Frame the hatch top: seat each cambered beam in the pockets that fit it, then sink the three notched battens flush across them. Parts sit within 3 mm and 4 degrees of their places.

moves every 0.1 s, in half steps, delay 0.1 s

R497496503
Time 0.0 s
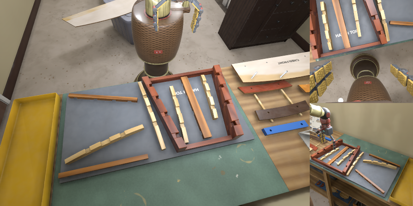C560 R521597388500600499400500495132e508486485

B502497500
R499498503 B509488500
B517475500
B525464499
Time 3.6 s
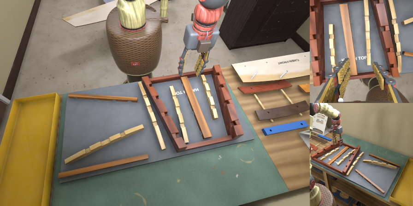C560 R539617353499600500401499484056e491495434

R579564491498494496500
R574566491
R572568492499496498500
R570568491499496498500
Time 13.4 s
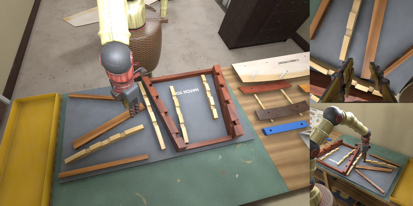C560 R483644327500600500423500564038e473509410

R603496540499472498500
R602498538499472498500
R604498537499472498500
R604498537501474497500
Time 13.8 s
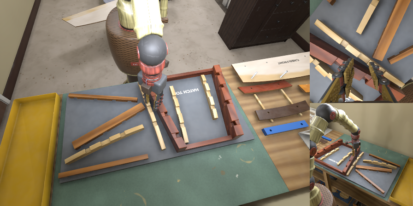C560 R505644335500600499412500547038e483508414

R604496537502474499500
R601498536502472499500
R601498536499472498500
R602496538499472498500
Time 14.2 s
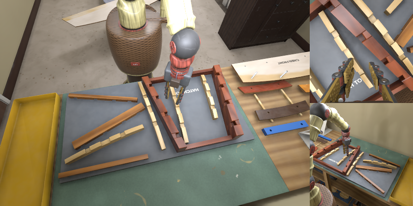C560 R525644341499600500405499530038e491508416

R604496537499472498500
R603496535501474497500
R603498535501474497500
R601498536499472498500
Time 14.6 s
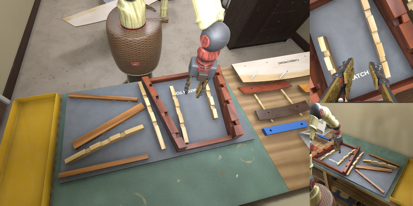C560 R548644349499600499401499511038e501509419

R599496535499474498500
R585498532502478499500
R559504521502484499500
R531510513499490498500
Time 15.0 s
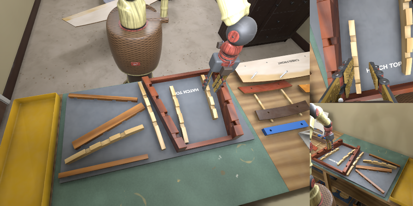C560 R569645356499600500400499492038e514513421

R511504506
hold
hold
hold
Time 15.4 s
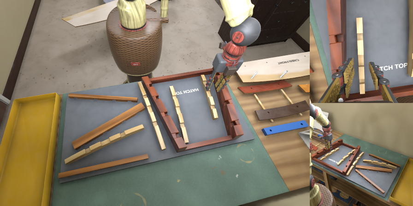C560 R571646357500600499401500490038e514514422

hold
hold
R496496502
hold
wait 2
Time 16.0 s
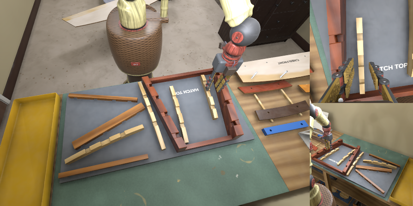C560 R571646357500600499401500490038e514514422

R499502503
R499510503
R499522503502500499500
R499534503
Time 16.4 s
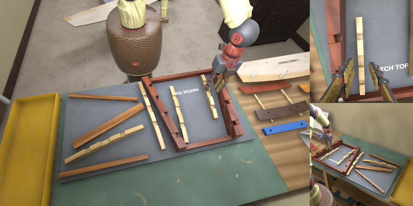C560 R571648357500600499401500490038e515514421

R499546503
R499550503
R499546503
R497538503499500498470
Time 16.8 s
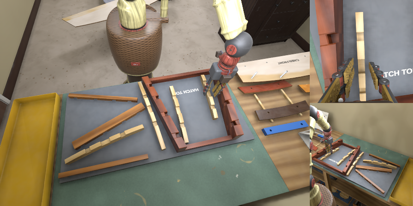C560 R571659357500600500401500490038e517519418

R498522501
R496512502
hold
hold
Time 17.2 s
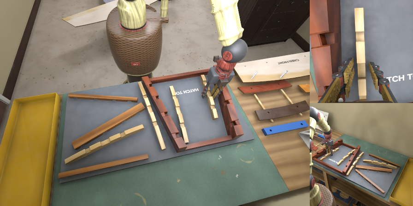C560 R571664357501600500401500490037e519522416

hold
R499496503
hold
hold
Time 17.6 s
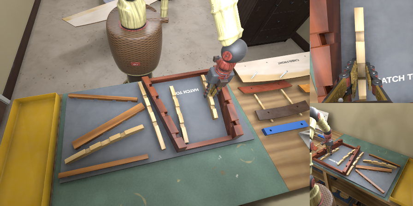C560 R571664357501600500401500490018e519522416

R499482503
R498464501
R497436499
R495418498500504500500
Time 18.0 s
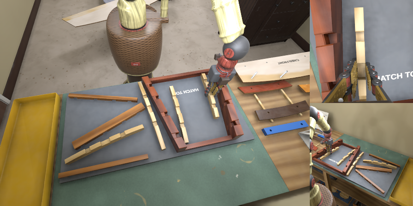C560 R571659357501600500401501490017e518521417

R494408490500512500500
R489418479500522500500
R488442466500530500500
R486470460501534502500
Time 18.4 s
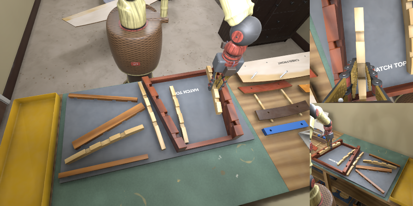C560 R570642353501600499400501501017e513513421

R484488457501536502500
R486494456500536500500
R485494459499536498500
R483494459497538499500
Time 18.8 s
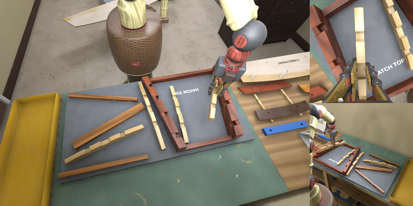C560 R567640342501600500405500531017e512516415

R485494459498538501500
R485496459500536500500
R484496457500536500500
R484496457498536501500
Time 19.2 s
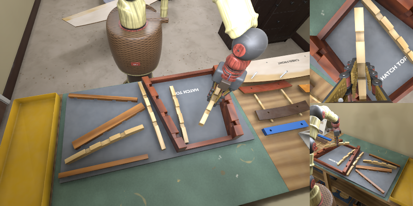C560 R564640334501600500415500553017e511518411

R485496459498538501500
R485496459499538498500
R485494459499536498500
R485496459498536501500
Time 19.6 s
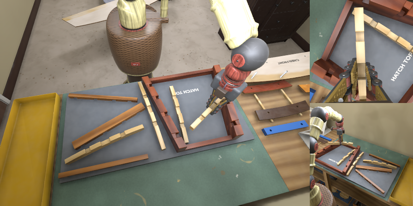C560 R562640324501600500433500575017e511522406

R486494456498536501500
R485496459500536500500
R485496459499536498500
R483496459497536499500
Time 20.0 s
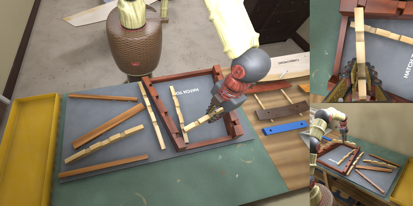C560 R559640315501600500456500590017e510527400

R487498464498532501500
R489502472500526500500
R492512486500516500500
R495514493
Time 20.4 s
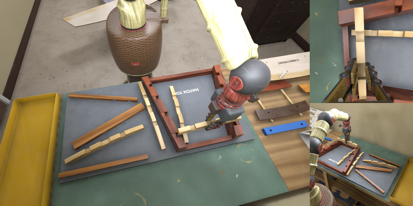C560 R557641307501600500477500597017e509532395

R498508501
hold
hold
R497496503
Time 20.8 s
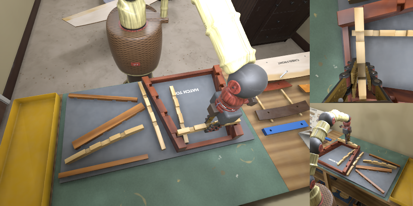C560 R557643307501600500478501597017e509534394

hold
hold
R498498501
R498502501
R498506501
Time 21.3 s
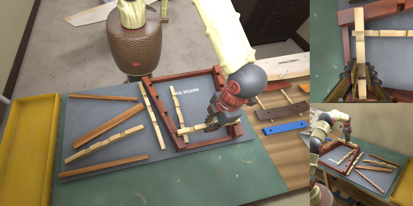C560 R557644307501600500478501597017e510534394

R499506503
R497506503
R497506503
R497506503
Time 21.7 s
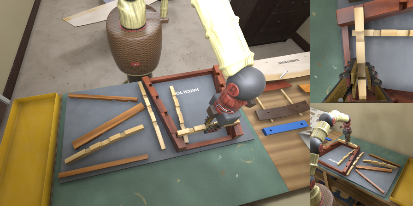C560 R557646307501600500478500597017e510535393

R499506503
R499506503
R498506501
R496506502
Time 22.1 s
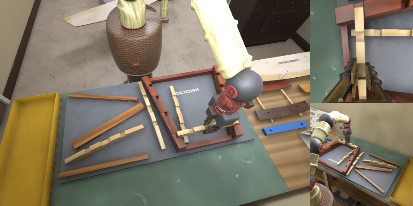C560 R557648307501600500478500597017e510536393

R496504502500500500500
R497504503
R499504503
R499506503
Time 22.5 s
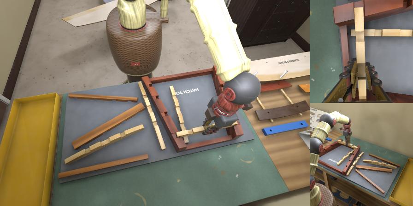C560 R557650306500600500478500597017e510537392

R499506503
R499504503
hold
hold
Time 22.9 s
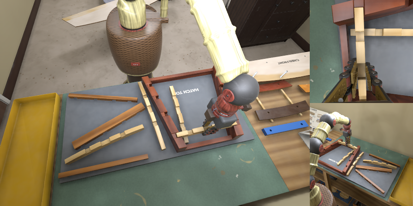C560 R557652306501600500478501598017e511538392

R499496503
hold
hold
hold
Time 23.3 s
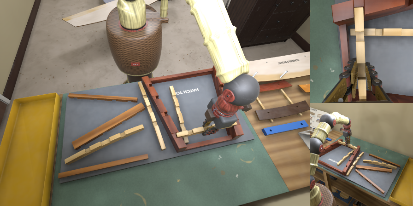C560 R557652307500600500478500597017e511538392

hold
R497494503
hold
hold
R497496503500500500519
hold
hold
R498496501
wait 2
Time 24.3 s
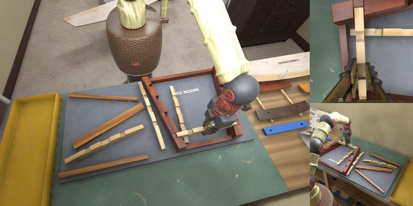C560 R557652307500600500478500597022e511538392

R497496503
hold
R497492503
R497482503
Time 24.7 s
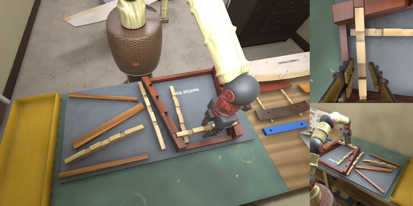C560 R557652307500600500478500597036e511538392

R498468501
R496448502
R495440504
R493456509500492500500
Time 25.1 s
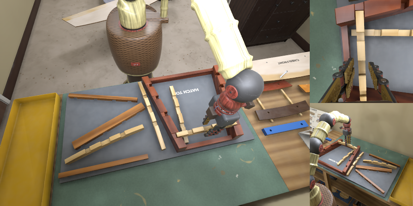C560 R557646306500600500478500597036e510535393

R488480513502482499500
R482494518502474499500
R477498522500466500500
R476496525500462500500
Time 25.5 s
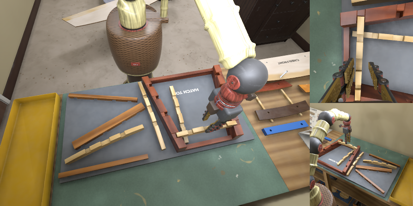C560 R555641309501600500467500594036e508531396

R474494526500462500500
R474496526500462500500
R474498526500462500500
R476496525500464500500
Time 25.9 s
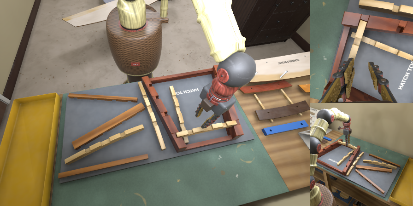C560 R550641314501600500441500581036e505526399

R476496525500464500500
R476498525500462500500
R475496523500462500500
R475496523500462500500
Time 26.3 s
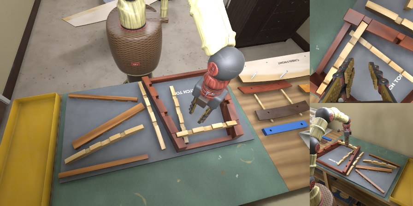C560 R544641319501600500419501559036e502520404

R474496526500462500500
R476496527500462500500
R476496525500462500500
R476496525500462500500
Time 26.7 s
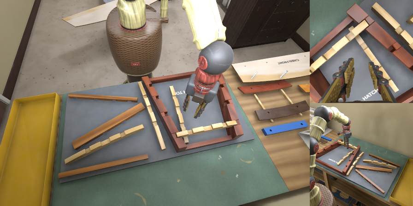C560 R540641323501600499407501537036e500517406

R476498525500464500500
R476496525500464500500
R474498526500462500500
R475506523500464500500
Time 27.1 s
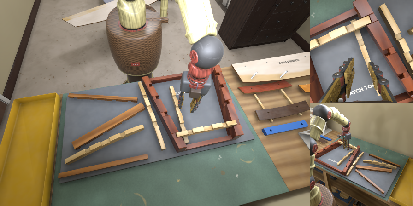C560 R535641328501600499400501510036e497514410

R477516522501468502500
R485520515501476502500
R491520510500484500500
R494512507
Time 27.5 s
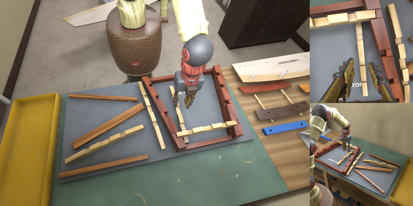C560 R531644332500600499401500486036e495513411

R495502504500498500500
hold
hold
R499506503
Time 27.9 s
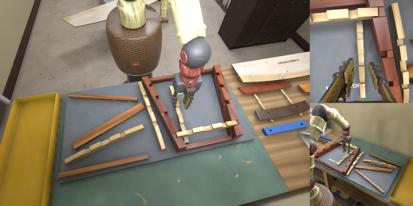C560 R530646333500600499401500483036e495513411

R500518500
R500536500
R497550499
R498556501
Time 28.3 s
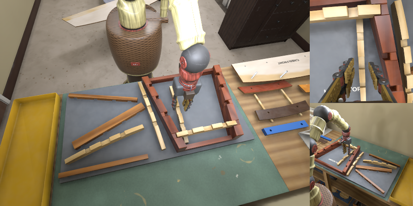C560 R531652333500600500401500483036e496516409

R498554501497500499472
R499538503
R498522505
hold
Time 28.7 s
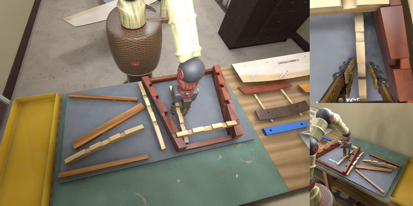C560 R531663332500600499401500483036e498521404

hold
R498496501
hold
hold
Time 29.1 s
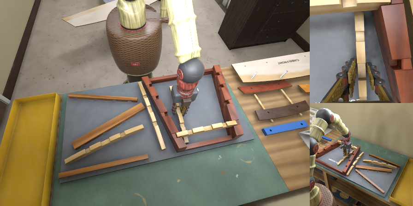C560 R531664332500600499401500483022e498522404

hold
R498492501502500499500
R498486501504500500500
R498482501507500501500
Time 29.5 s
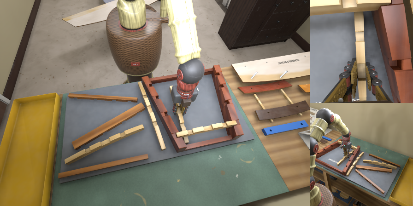C560 R531663332500600500401500483017e498522404

R498478501509500501500
R497478499512500502500
R496480500510500503500
R498486505
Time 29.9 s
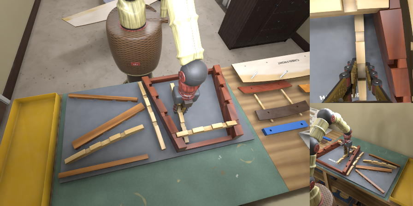C560 R531660332499600507401500483017e498522402

R496490512502500499500
R494494528
R492494538
R491496542
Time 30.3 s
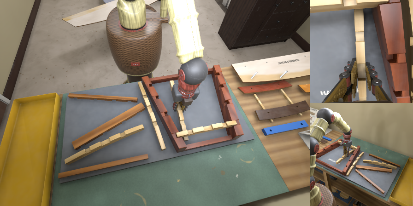C560 R530658337499600509401500483017e498520405

R490496539
R492492529503500501500
R496480517
R497452508
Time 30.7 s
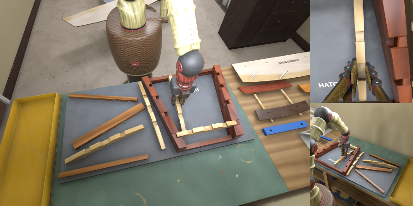C560 R529658342499600509401500483017e497518407

R498426505
R498408505
R498412505500498500500
R500432500500494500500
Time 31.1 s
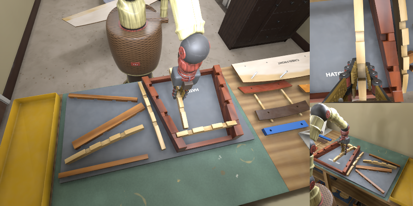C560 R529640343499600509402500482017e494509415

R504460498502488499500
R510482494502478499500
R515492494501468497500
R517496493498462496500
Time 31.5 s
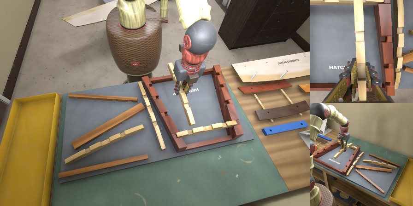C560 R530635342498600509404501470017e494508416

R515494494498462496500
R515494494498462496500
R515496494498462496500
R517496493499462498500
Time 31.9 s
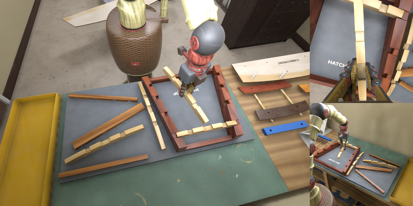C560 R534635340498600508417503445017e496509415

R517496493499460498500
R517496493498460496500
R517494493498462496500
R517494493497462497500
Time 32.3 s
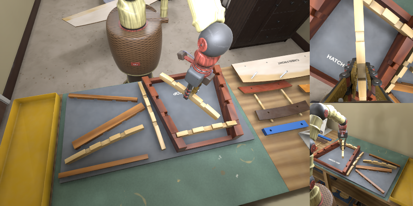C560 R538635338497600507437504423017e498511414

R517496495497462497500
R517496495498462496500
R517496493498462496500
R516496491498462496500
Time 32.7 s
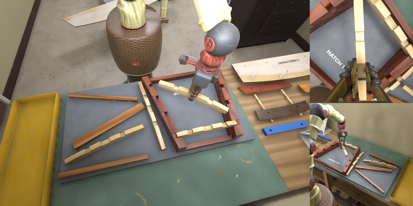C560 R543635336497600504465503407017e500512414

R517496493497462497500
R517494493497462497500
R517496495496460495500
R517498493496460495500
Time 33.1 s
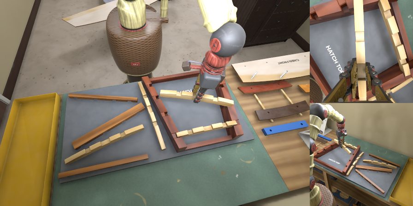C560 R547635335498600502489502401017e502513413

R517504493497462497500
R515520494497468497500
R513536495497474497500
R506538498499482498500
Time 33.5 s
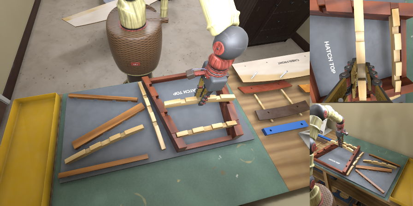C560 R551639333500600500516500401017e504514412

R503526501499492498500
R499512503
R497500503
hold
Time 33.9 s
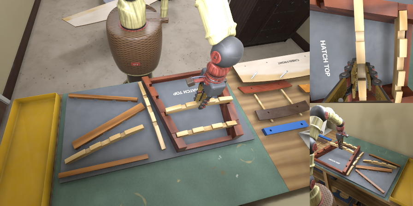C560 R552645332501600499522499402017e505517410

hold
hold
R498500501500498500500
R498504501498498501500
